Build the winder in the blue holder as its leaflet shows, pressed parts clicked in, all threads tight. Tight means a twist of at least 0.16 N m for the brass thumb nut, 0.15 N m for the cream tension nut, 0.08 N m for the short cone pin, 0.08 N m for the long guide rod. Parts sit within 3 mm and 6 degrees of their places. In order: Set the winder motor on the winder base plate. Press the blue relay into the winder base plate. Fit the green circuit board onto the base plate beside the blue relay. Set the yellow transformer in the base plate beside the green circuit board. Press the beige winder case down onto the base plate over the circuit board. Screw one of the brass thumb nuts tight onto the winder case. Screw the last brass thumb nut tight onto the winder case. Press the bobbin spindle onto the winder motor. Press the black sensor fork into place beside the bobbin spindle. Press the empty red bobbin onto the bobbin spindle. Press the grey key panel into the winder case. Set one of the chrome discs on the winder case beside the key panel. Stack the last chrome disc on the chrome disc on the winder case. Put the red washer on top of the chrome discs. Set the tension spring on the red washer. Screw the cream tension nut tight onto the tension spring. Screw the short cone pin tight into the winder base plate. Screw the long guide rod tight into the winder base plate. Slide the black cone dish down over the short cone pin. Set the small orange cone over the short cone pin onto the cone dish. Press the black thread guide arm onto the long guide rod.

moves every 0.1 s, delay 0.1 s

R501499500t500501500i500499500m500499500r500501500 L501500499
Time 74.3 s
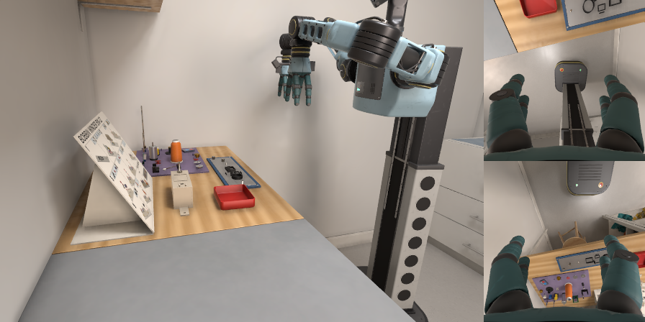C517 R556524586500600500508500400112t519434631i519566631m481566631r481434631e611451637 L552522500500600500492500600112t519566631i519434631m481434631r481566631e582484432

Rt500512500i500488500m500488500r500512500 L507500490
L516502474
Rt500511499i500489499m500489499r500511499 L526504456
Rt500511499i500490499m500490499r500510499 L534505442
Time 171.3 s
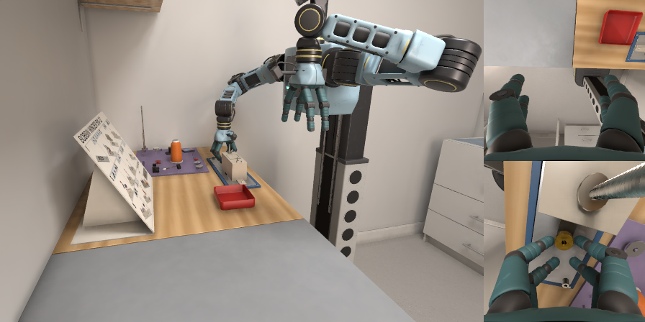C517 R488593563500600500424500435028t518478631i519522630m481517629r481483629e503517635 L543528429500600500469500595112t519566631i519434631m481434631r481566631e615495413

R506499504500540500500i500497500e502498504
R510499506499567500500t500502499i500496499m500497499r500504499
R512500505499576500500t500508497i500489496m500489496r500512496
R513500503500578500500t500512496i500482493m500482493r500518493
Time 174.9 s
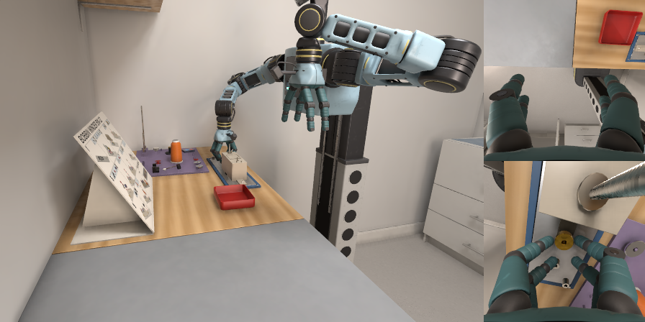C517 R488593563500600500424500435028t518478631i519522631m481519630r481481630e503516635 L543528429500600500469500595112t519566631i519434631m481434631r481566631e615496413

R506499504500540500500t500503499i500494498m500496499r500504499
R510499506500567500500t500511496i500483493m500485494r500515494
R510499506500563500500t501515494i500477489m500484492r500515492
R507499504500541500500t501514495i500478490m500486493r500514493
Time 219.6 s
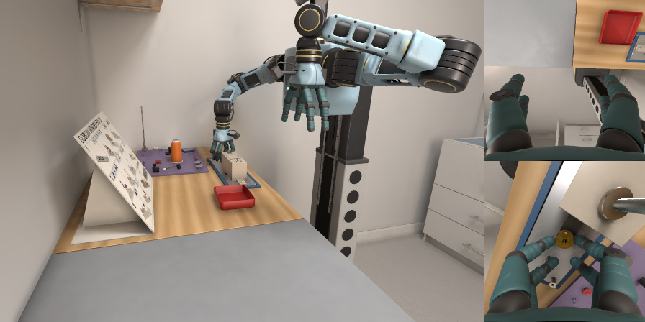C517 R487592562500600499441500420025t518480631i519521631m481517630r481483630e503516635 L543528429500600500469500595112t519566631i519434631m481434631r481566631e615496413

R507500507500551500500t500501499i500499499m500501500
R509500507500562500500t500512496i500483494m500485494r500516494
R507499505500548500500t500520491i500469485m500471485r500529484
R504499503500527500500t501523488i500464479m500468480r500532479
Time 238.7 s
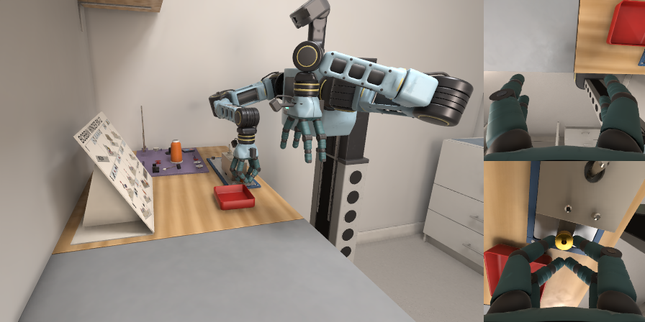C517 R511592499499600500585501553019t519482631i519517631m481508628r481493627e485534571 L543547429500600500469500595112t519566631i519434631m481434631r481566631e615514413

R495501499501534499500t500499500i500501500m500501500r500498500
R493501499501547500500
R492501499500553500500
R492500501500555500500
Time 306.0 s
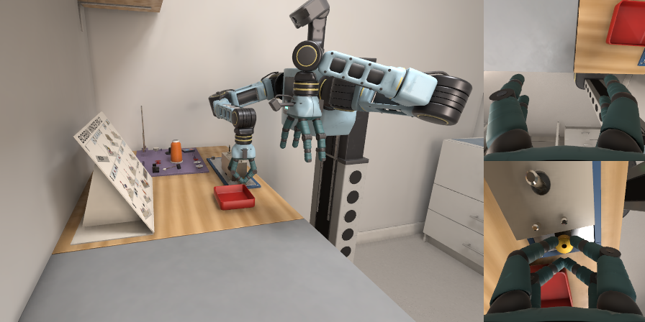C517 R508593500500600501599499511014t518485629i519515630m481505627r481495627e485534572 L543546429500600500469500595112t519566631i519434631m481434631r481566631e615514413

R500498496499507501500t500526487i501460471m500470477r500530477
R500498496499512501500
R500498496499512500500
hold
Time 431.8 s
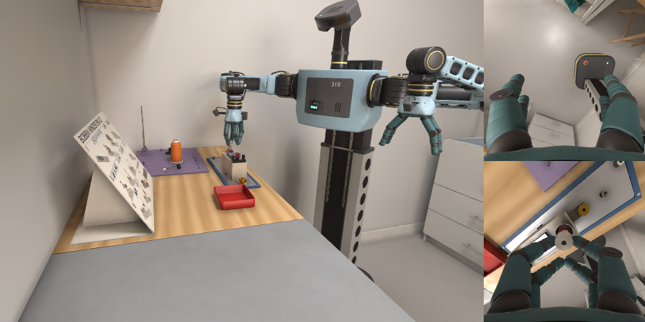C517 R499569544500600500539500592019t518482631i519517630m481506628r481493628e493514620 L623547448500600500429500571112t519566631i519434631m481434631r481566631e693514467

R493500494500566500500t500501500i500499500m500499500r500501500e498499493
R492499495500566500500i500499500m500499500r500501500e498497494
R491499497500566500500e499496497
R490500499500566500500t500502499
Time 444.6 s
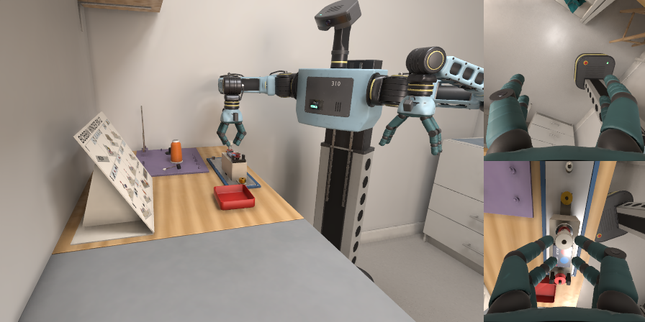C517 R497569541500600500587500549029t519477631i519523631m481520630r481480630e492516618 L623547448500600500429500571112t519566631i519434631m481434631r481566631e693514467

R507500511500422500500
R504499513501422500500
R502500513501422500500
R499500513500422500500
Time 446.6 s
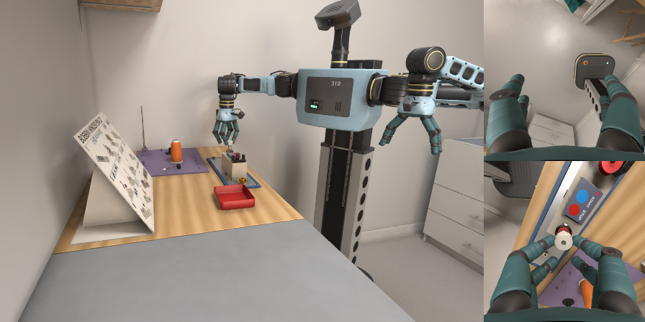C517 R492569548500600500427500432020t519481631i519518631m481518630r481483630e495516625 L622546448500600500429500571112t519566631i519434631m481434631r481566631e693514467

R512500505500578500500t500518492i500474487m500476488r500523488e502496504 Le500500499
R512499502499578500500t500518493i500474488m500485493r500515493
R512499500499578500500t500516494i500476489m500489495r500510495
R512499497499578499500t500515495i500478490m500491496r500509496
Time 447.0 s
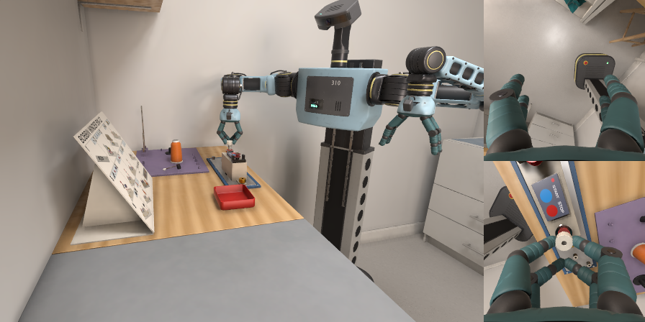C517 R495569550499600500401499513017t519483630i519516630m481506626r481495626e496515626 L622546448500600500429500571112t519566631i519434631m481434631r481566631e693514467

R511499494499578499500t500514496i500480492m500492497r500507497
R509499492500579499500t500512496i500482493m500494498r500506498
R508499491500579500500t500510497i500484494m500497499r500503499
R505499489500578500500t500508497i500488496m500501500r500500501
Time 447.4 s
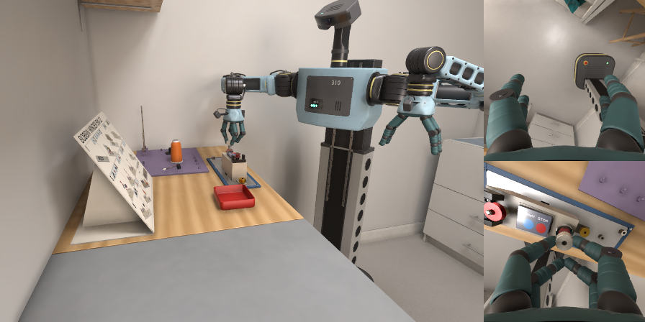C517 R498569548500600500448500585018t519483631i519517630m481506627r481494627e495516625 L622546449500600500429500571112t519566631i519434631m481434631r481566631e693514467

R503499489499578500500t500505498i500491497m500503501r500497501e494499488
R500499489499578500500t500504499i500493498m500505502r500495502e495499488
R497499489499578500500t500502499i500494498m500506502r500494502e495498488
R495499490500578500500i500495499r500495502e495498489
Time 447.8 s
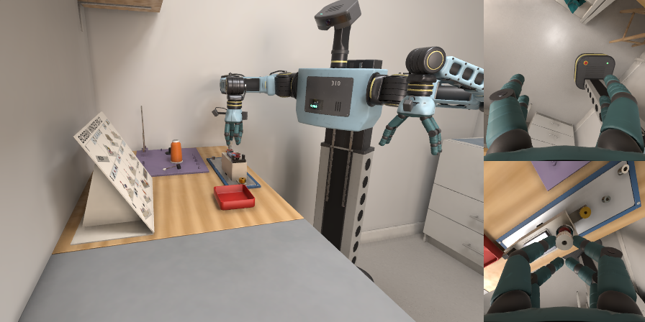C517 R499569544500600500533500595019t519482631i519518631m481510628r481491628e493516621 L622546448500600500429500571112t519566631i519434631m481434631r481566631e693514467

R493499491500578500500t500503499i500494498r500497501
R491499493499578500500t500505498i500490497m500498499r500502499
R490500496499578500500t500508497i500486495m500493497r500507497
R489500498499578500500t500509497i500485494m500492497r500508496
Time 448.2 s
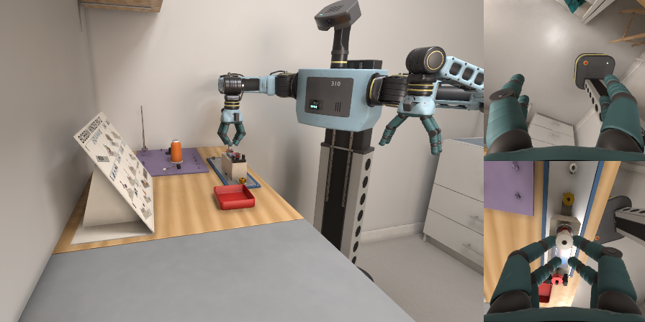C517 R496569541500600500594500535019t519482631i519518631m481512629r481488629e491516617 L622546448500600500429500571112t519566631i519434631m481434631r481566631e693515466

R488499501500578500500i500485494
R489499503500578500500i500486495r500503499
R490499505500574500500i500487495m500499500r500501500
R493499505500554500500t500508498
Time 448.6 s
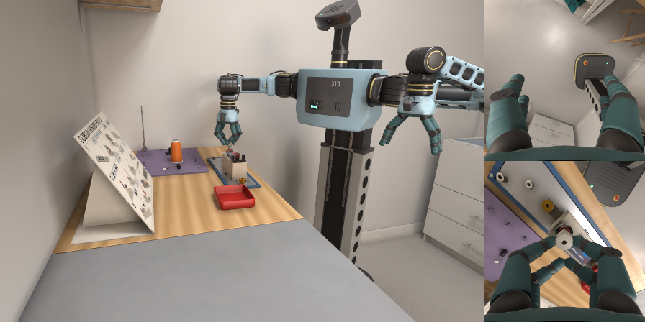C517 R492569541500600500586500450018t519483630i519517631m481507627r481493627e492516618 L622546448500600500429500571112t519566631i519434631m481434631r481566631e693515466

Ri500488496m500500501r500500501
R499499501500511500500t500507498i499489496m500501500r500499500
Rt500506499i499491497m500502501r500498501
Rt500504499i499493498m500504501r500496501
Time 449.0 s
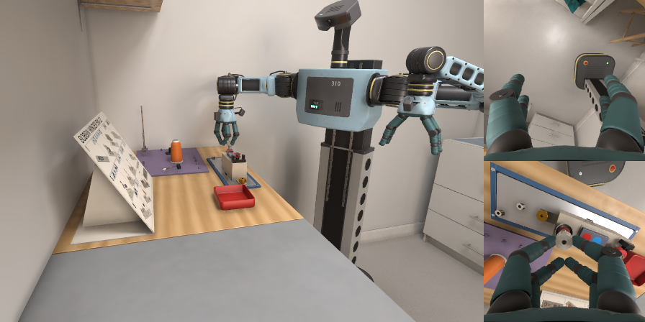C517 R491569542500600500562500422018t519482631i519517631m481508628r481492628e492517619 L623546448500600500429500571112t519566631i519434631m481434631r481566631e693514466

Ri499494498m500505502r500495502
Rt500503499i499496499m500505502r500495502
Ri499496499m500504501r500496501
R502500499499486500500t500501499i500498499m500501500r500499500
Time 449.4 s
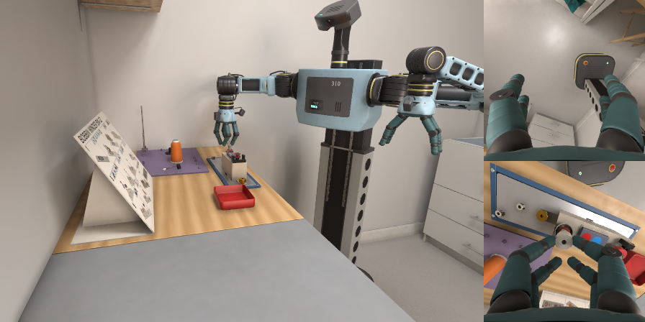C517 R491569542500600500562500422019t519482631i519518631m481513630r481488629e492517619 L623546448500600500429500571112t519566631i519434631m481434631r481566631e693514466

R505500496499462500500t500501500i500499500m500498499r500502499
R508500495500440500500t500498500i500502500m500499499r500501499e497497495
R511500496500427501500t500496500i500504500m500502500r500498500 Le501498500
R512500499500423501500t500496500i500505500m500504500r500496500
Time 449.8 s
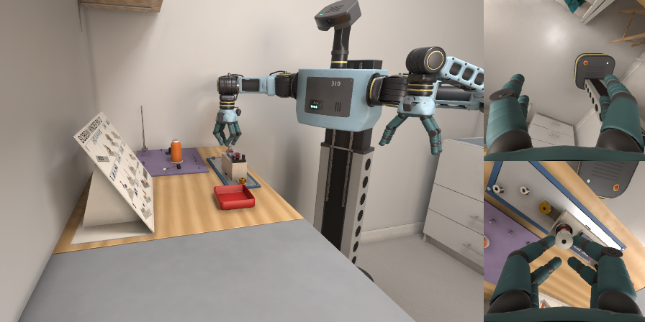C517 R492569541500600500589500454023t519480631i519519631m481513629r481488629e492517618 L622547448500600500429500571112t519566631i519434631m481434631r481566631e693515466

R513500502500423501500
R512500504500423500500t500499500i500501500m500505501r500495501
R512500506500422500500m500505501r500494501
R510500508500422500500m500505502r500494502
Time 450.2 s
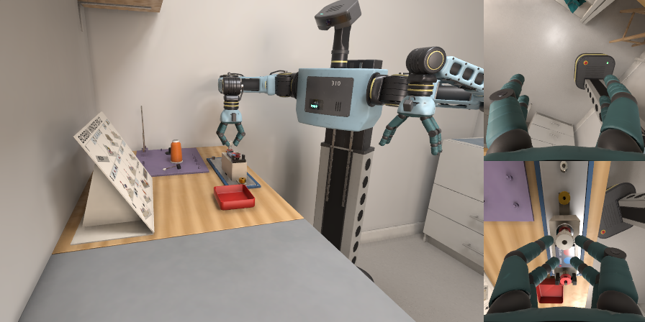C517 R496569541500600499592501539030t519477631i519523631m481517630r481483629e492516618 L623547448500600500429500571112t519566631i519434631m481434631r481566631e693514467

R508500510500422501500m500504501
R506499512500422501500r500497501
R503499513500422501500
R500499513501422500500
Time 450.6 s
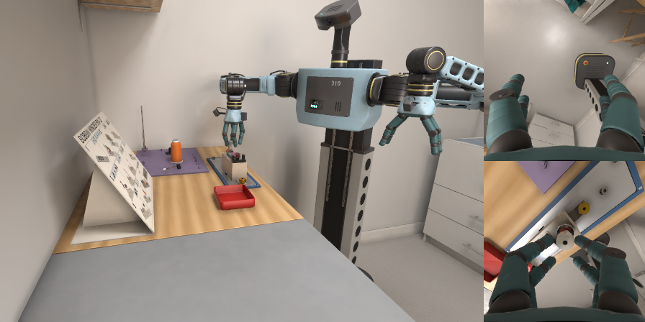C517 R499569544499600499528501596029t519477631i519523631m481522631r481478631e493516620 L622547448500600500429500571112t519566631i519434631m481434631r481566631e693514467

R498500513501422500500m500501500
R496500512501422500500
R493500511500422500500
R491500509500422500500
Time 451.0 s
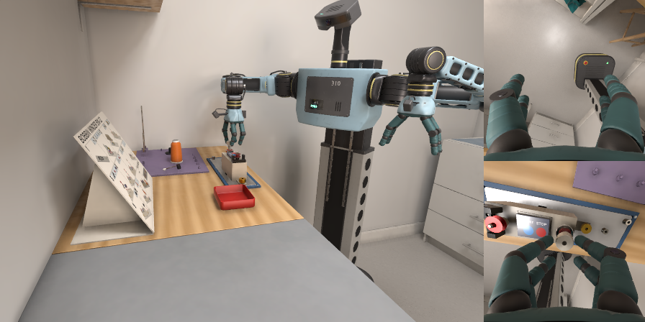C517 R499569547500600500453500588029t519477631i519523631m481523631r481478631e494516624 L622547448500600500429500571112t519566631i519434631m481434631r481566631e693514467

R489500507500422500500
R489500504500422501500
R488499501500422501500
R489499498500422501500e499497498 Le500500499
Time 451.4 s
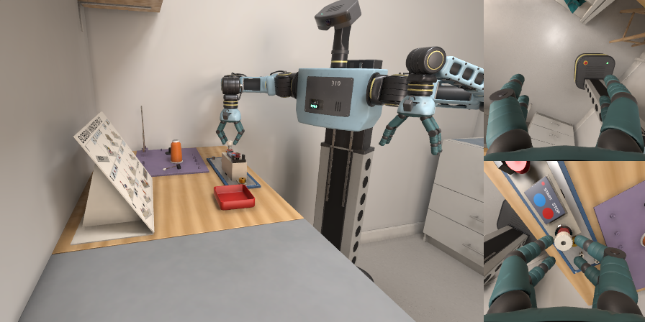C517 R495569550500600500402500520029t519477631i519523631m481523631r481478631e496516626 L622546448500600500429500571112t519566631i519434631m481434631r481566631e693514467

R489499496500422500500
R491500494500422500500
R492500492500422500500
R496500494500448500500t500505500i500495500m500496500r500505500
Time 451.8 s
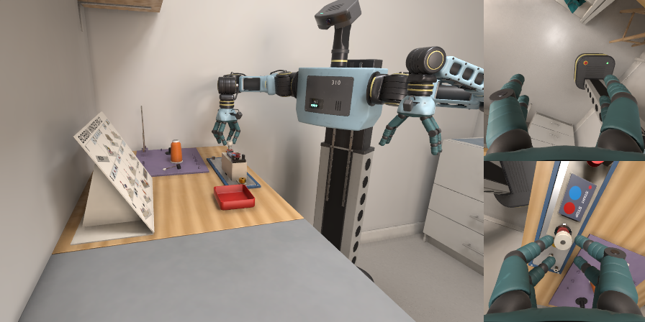C517 R491569548500600500430500428029t519477631i519523631m481523631r481478631e495515625 L622546448500600500429500571112t519566631i519434631m481434631r481566631e693514467

R500499500500495500500
R505499506500540500500t500505500i500495500m500496500r500505500
R508499509500567500500t500503499i500497499m500497499r500503499
R510500508500576500500t500510496i500487495m500488496r500512495
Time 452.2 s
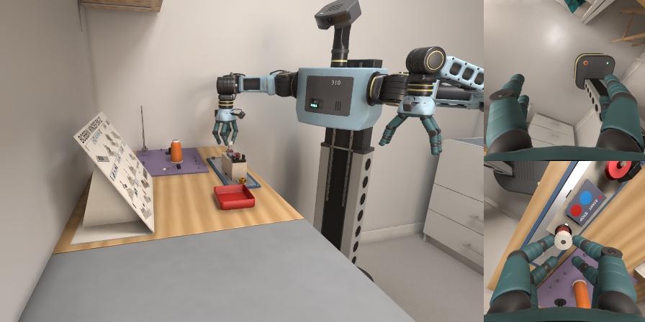C517 R491569548500600500434500425021t519481632i519518631m481519631r481482631e495516624 L622546448500600500429500571112t519566631i519434631m481434631r481566631e693514467

R511500506500578500500t500515493i500478490m500479491r500521490
R512500503500578500500t500515494i500477490m500480491r500520491
R512499501500578500500t500516494i500477490m500487494r500513494
R512499498499578500500t500515495i500479491m500492497r500508497e498497497 Le500500499
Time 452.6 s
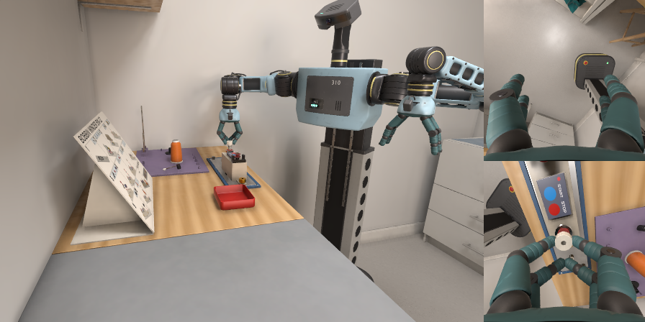C517 R495569550500600500400500502017t518482630i519516630m481507626r481495626e496516626 L622546448500600500429500571112t519566631i519434631m481434631r481566631e693514466

R512499495499578500500t500513496i500481492m500493498r500506498
R510499493499578500500t500512496i500482493m500494498r500505498
R508499491499578499500t500511497i500484494m500497499r500503499
R506499490500578499500t500508497i500487495m500500499r500500501
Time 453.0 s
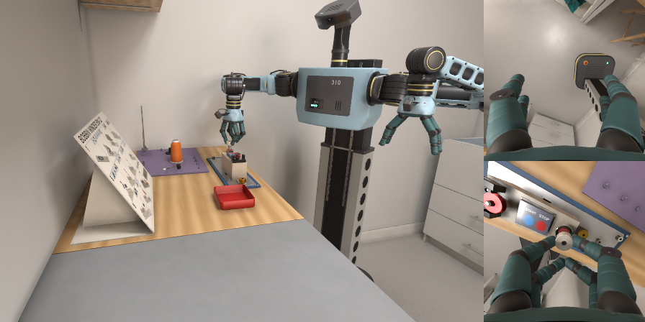C517 R498569548499600500438500578018t518483631i519517631m481507627r481495627e495515625 L622546449500600500429500571112t519566631i519434631m481434631r481566631e693514466

R504499489500578499500t500506498i500490497m500502501r500497501
R501499488500579500500t501504499i500493498m500504502r500495502e493500486
R499499488500578500500t501503499i500494498m500505502r500494502e494499487 Le500499500
R496499489499578500500i500495498m500505501e495497489
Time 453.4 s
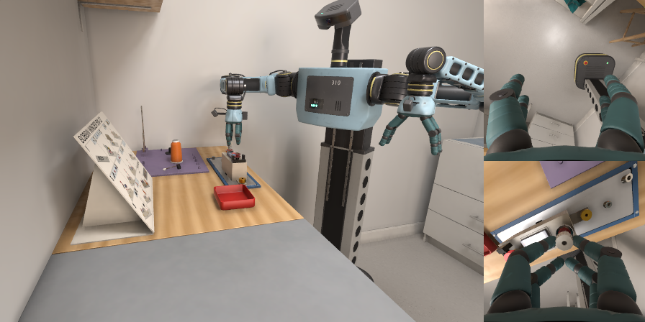C517 R499569544500600500522500598019t518483631i519518631m481510628r481491628e493516621 L622547448500600500429500571112t519566631i519434631m481434631r481566631e693514466

R493500491499578500500t500502499m500504501r500496501 Le501497500
R491500492499578500500t500503499i500493498m500502500r500499500
R490499494500578500500t500505499i500489496m500497499r500503499
R489500497500578500500t500508498i500484494m500492497r500508497
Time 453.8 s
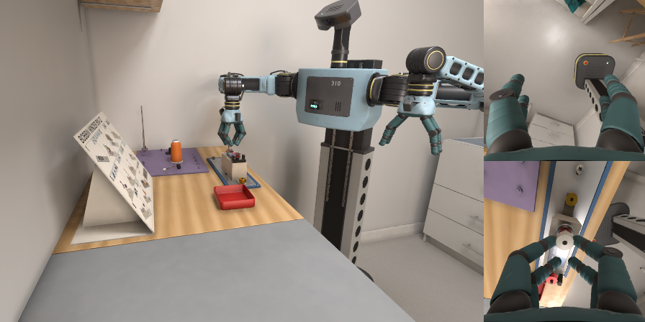C517 R497569541500600499589500545020t519483631i519518631m481514629r481487629e492515618 L622546448500600500429500571112t519566631i519434631m481434631r481566631e693514466

R488500500500578500500t500509497i500483493m500491496r500509496
R489499502500578500500t500508497i500485495m500495498r500505498
R489499505500578500500t500506498i500489496m500501500r500499500
R491499505500565500500t500504499i500491498m500504502r500497502
